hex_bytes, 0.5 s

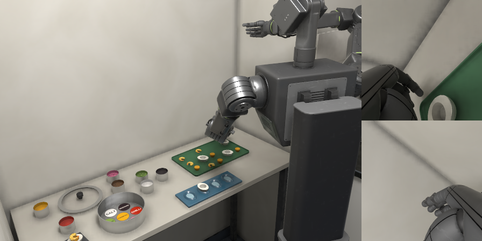R 275 216 1468, -94 2 34, 33 25 91, 81, tips 13 -10 103, 18 89 104, 3 90 105, -11 90 102, -24 88 86. L 198 820 1606, -28 93 25, -67 0 -74, 34, tips 13 -7 104, 13 -71 105, 5 -37 63, -8 -34 56, -18 -32 50. Base. Camera 871, -2 40 91, 100 6 0

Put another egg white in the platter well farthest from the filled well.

80080080080080080000080080080080080080080080080080080080080080080081B8178BA7F38037E7933800800800800800800800800800800800800800800800800800800
